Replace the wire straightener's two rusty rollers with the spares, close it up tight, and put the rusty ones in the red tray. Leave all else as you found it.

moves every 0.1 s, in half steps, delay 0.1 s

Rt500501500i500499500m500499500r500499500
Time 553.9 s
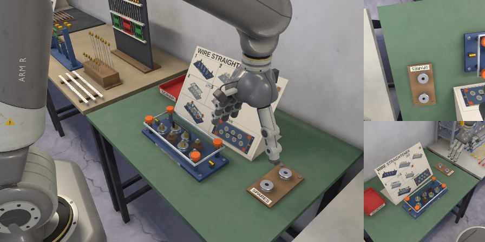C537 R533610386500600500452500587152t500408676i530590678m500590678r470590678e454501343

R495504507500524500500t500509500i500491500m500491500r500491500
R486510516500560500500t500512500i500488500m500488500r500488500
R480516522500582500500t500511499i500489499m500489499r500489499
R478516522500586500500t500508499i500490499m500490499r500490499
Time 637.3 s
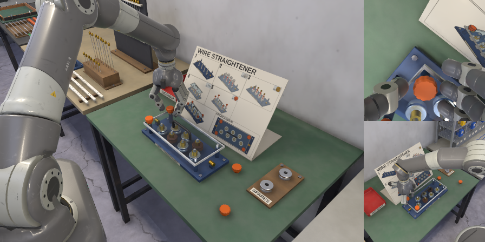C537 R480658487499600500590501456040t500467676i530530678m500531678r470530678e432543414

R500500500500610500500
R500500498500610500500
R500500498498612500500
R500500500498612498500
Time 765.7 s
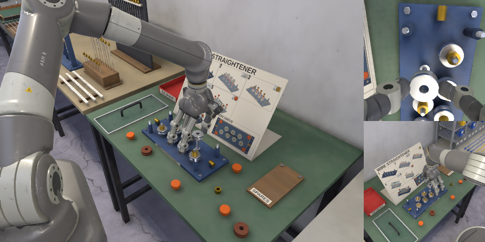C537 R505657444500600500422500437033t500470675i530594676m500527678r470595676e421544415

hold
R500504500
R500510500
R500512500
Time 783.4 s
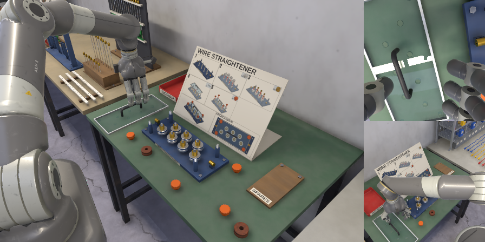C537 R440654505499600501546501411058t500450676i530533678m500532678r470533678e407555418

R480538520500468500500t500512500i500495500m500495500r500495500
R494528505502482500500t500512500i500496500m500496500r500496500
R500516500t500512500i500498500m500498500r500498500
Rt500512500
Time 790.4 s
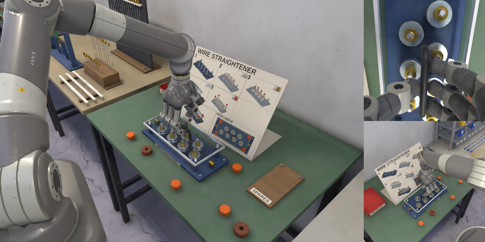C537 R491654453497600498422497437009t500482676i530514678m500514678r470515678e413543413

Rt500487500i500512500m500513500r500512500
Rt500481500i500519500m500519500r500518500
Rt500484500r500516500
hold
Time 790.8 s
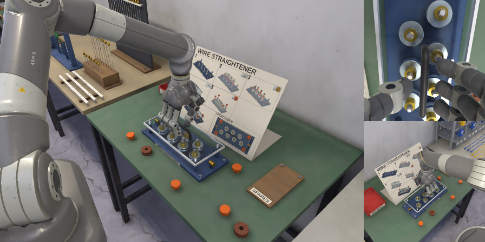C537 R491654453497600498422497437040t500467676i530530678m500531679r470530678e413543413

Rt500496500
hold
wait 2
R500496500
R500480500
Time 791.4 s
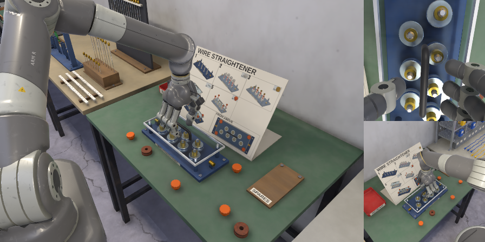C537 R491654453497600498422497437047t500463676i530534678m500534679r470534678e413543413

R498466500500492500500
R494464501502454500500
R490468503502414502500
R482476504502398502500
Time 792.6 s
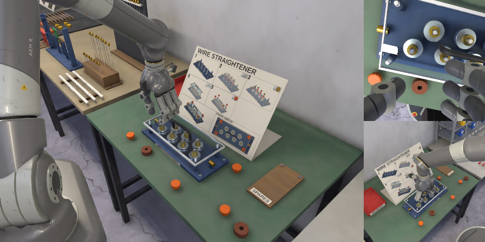C537 R469646459499600499588501452047t500463676i530534678m500534679r470534678e421520395

R445508516502398502500
R441510516502396500500
R445512516502394500500
R447514515500394502500
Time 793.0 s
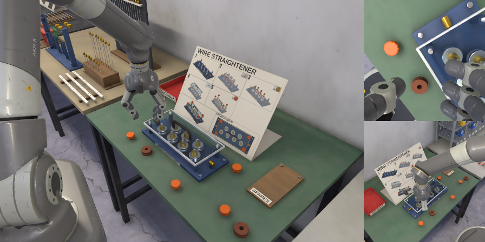C537 R456648463499600500596501529047t500463676i530534678m500534679r470534678e422518393

R449518515500396502500
R457522512502398500500
R463526510502396500500
R469530509502396502500
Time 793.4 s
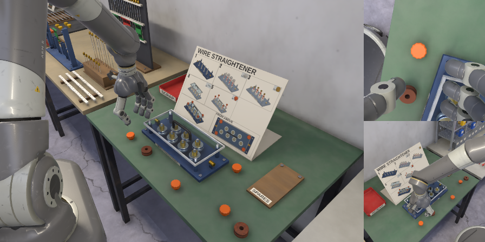C537 R446653466500600499545501589047t500463676i530534678m500534679r470534678e426519394

R473536509500396502500e522514514
R480540504500396500500e522516518
R484540504502398500500e528518517
R492540503502410500500
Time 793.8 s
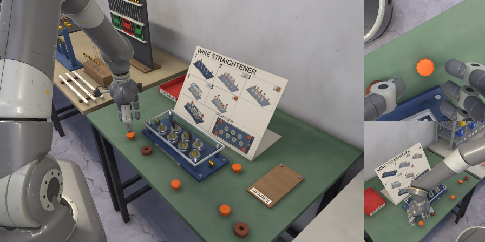C537 R442661467500600499467500595047t500463676i530534678m500534679r470534678e432523398

R496538500502428500500
R498528500500460500500
R500516500500486500500
hold
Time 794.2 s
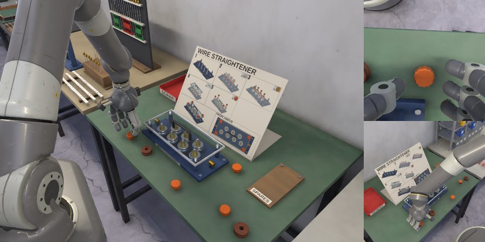C537 R441668467500600500437500577047t500463676i530534678m500534679r470534678e436526401

hold
hold
hold
R500514498t500504500i500496500m500496500r500496500
R500528496t500506499i500497500m500496499r500497500
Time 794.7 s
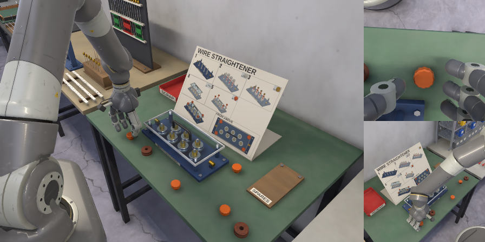C537 R441668467500600500437500577047t500463676i530534678m500534679r470534678e436527401

R498532498t500503500
R498526500t500507498i500497499m500495499r500497499
R500514498t500500501i500499500m500499500r500499500
Rt500499500
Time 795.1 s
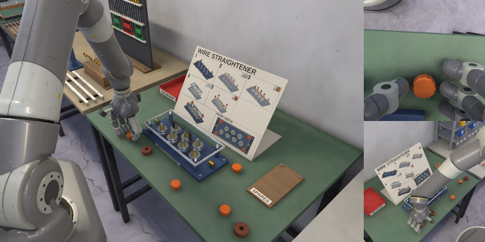C537 R441674467500600500437500578037t500469675i530531678m500529678r470531678e436530404

Rt500498501
Rm500501500
Rt500504500i500496500m500496500r500496500
Rt500512500i500488500m500489500r500489500
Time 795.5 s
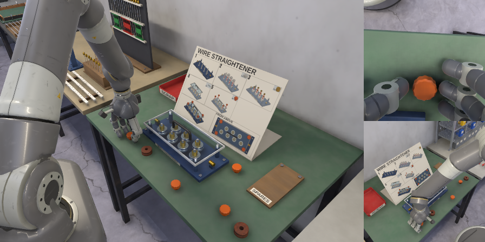C537 R441674467500600500437500578038t500468676i530530678m500529678r470530678e436529404

Rr500488500
Rt500503499i500499500m500499500r500499500
R500500500t500505497i500501499m500498498r500501499
Rt500509496i500500499m500494498r500500499
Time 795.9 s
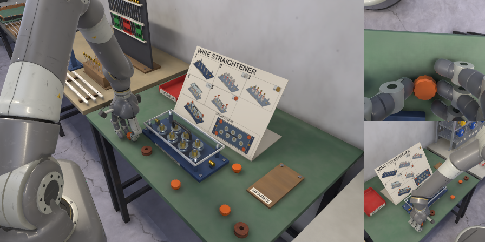C537 R441674467500600500437500578028t500474676i530523678m500526678r470523678e436529404

R500496500m500493498
R500478500t500509497i500496499m500491497r500496499
R500458500500496500500t500508498m500489497
R504440502500478500500
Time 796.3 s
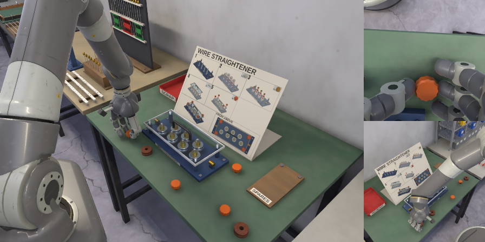C537 R441670467500600500436500577026t500477675i530520677m500527678r470520677e436527401

R513432505500454500500r500498500
R532434515500432500500i500499500m500488497
R549442525498420500500t500508498
R568452535498418500500
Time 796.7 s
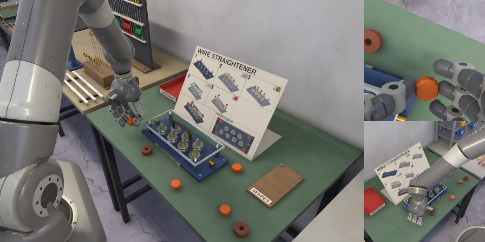C537 R447656470500600500408500539026t500477675i530519676m500527679r470518677e443522395

R583464542500418500500e555520502
R591474545500420502500i500498500m500486497r500499500e555530510
R593480547500424500500
R589492547500420500500e574550513
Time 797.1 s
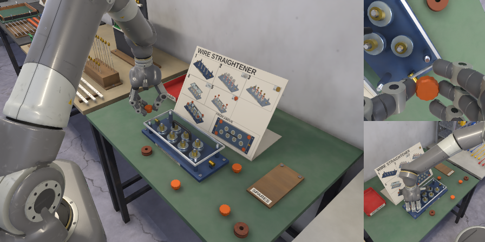C537 R466649480500600500402500479026t500477675i530518676m500527679r470518677e455528396

R581506542500410500500e597568508
R566520532502416500500e589566503
R538530516502434500500e553546503
R511528505502456500500t500509498m500485496r500499500
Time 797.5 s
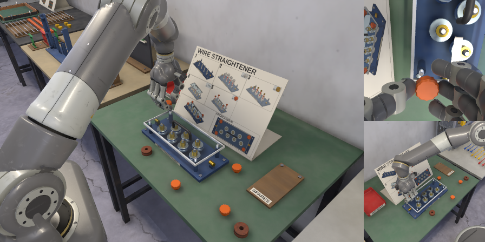C537 R480653487499600499431499427026t500477675i530517676m500527679r470517677e472541398

R498520502
R500512500
hold
hold
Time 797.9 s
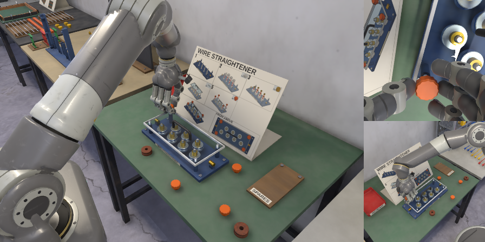C537 R480656487499600500437500422026t500477676i530517676m500527679r470517676e473543399

hold
R500502500
R500506500
R500508500
R500508498
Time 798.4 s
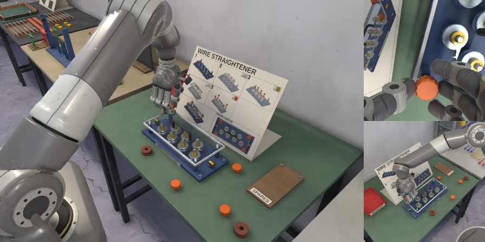C537 R480657487500600500437500422026t500477676i530517676m500527679r470517676e473543399

hold
hold
R500504498500502500500
R500504498500510500500
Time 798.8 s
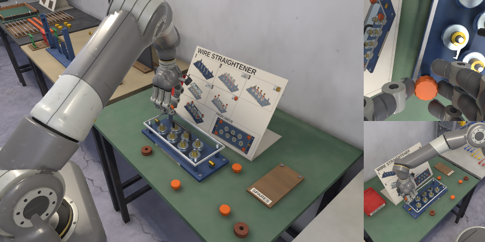C537 R480657487499600500437500423026t500476676i530517676m500526679r470517676e474543399

R500504498500528500500
R500504498500550500500
R500504498500574498500
R498504498500594498500
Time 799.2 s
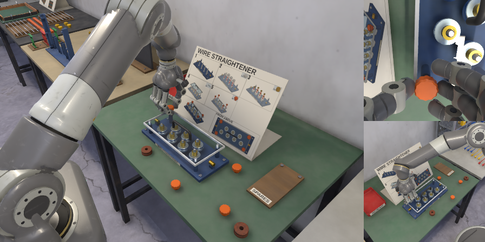C537 R480657487500600500413500450026t500476676i530517676m500526679r470517676e471542400

R498504498500602500500
R498504498500604500500
R498504498500606500500
R498504500500608500500
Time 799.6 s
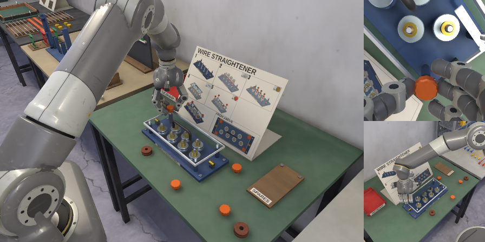C537 R480657486500600500403500526026t500476676i530517676m500526679r470517676e466540401

R498504500500608500500
R498504500500608500500
R498504500498608500500
R498504502498608500500
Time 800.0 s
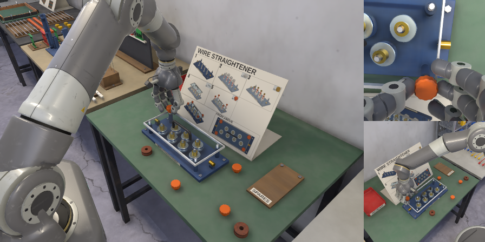C537 R480657486500600500453500588026t500476676i530517676m500526679r470517676e460539403

R498504502500608500500
R498504502500608498500
R500504502500608498500
R500504502500608500500
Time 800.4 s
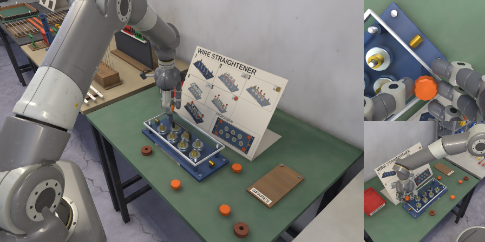C537 R480657486500600500532500595026t500476677i530517676m500525679r470517676e454538406

R500504502500610500500
R500504502500612500500
R500504502500614500500
R502504502500614500500
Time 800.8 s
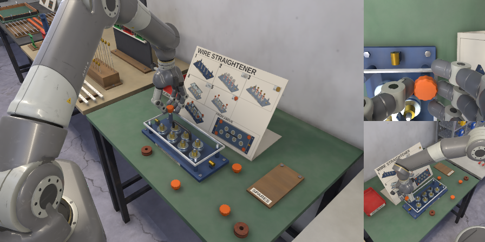C537 R480657487500600500592500539026t500476677i530517676m500525679r470517676e447538408

R502504502500614500500
R502504502500614500500
R502504502500614500500
R502504500500614500500
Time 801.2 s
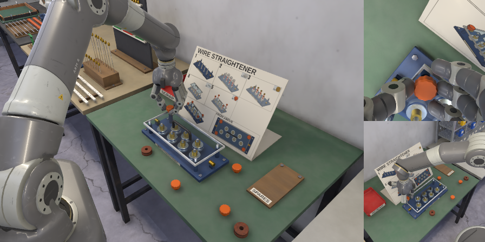C537 R480657487500600500589500455026t500476677i530517676m500525679r470517676e439540411

R502504500498614500500
R502504500498614500500
R502504500500614500500
R504504498500614500500
